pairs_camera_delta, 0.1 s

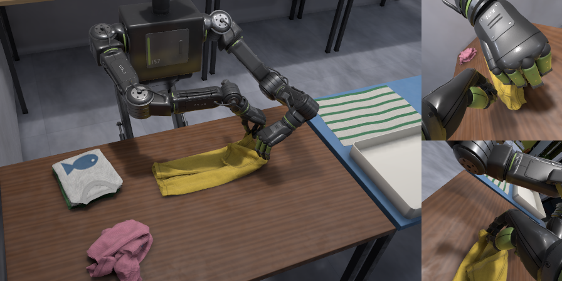R 147 -33 1595, -7 73 68, 96 -14 26, 0, tips 16 42 123, 21 57 125, 4 57 125, -13 52 122, -28 54 110. L 185 40 1521, -14 75 65, 92 -13 36, 0, tips 15 -41 124, 21 -53 125, 4 -53 125, -12 -51 122, -28 -53 109. Base. Camera 1138, 6 -73 -68

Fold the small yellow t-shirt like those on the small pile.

R: position x=+0 y=+0 z=+0 thumb thumb_x=+0 thumb_y=+7 thumb_z=-2 index index_x=+0 index_y=-5 index_z=-2 middle middle_x=+0 middle_y=-2 middle_z=-1 ring ring_x=+0 ring_y=-1 ring_z=+0 little little_x=+0 little_y=+0 little_z=+0 | L: position x=+0 y=+0 z=+0 grip=+1 thumb thumb_x=+1 thumb_y=-12 thumb_z=-4 index index_x=+0 index_y=+7 index_z=-2 middle middle_x=+0 middle_y=+3 middle_z=-1 ring ring_x=+0 ring_y=+0 ring_z=+0 little little_x=+0 little_y=+0 little_z=+0 | base forward=+0 left=+0 turn_left=+0.0
